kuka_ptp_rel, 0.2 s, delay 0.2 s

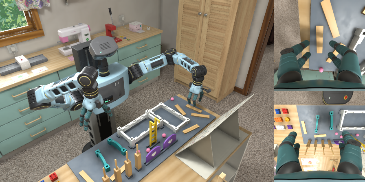R joints 152 50 -114 89 -51 115 130, 395 -273 286, 0 0 -100, 0 100 0, 112, tips 19 -66 131, 19 66 131, -19 66 131, -19 -66 131. L joints 129 66 -121 92 -75 95 -61, 475 388 76, 0 0 -100, 11 -99 0, 50, tips 19 33 131, 19 -33 131, -19 -33 131, -19 33 131. Torso joints 445. Base. Camera 1069 -591 923, -63 53 -57, 66 75 -4

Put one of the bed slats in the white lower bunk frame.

L: PTP_REL {A1 -1.90, A2 0.64, A3 -0.44, A4 0.78, A5 -1.12, A6 -2.21, A7 0.14}
L: GRIP(32.7)
L: SET_thumb({thumb_x 0.0, thumb_y -3.6, thumb_z 0.0})
L: SET_index({index_x 0.0, index_y 5.1, index_z 0.1})
L: SET_middle({middle_x 0.0, middle_y 4.1, middle_z 0.1})
L: SET_ring({ring_x 0.0, ring_y -4.1, ring_z 0.1})
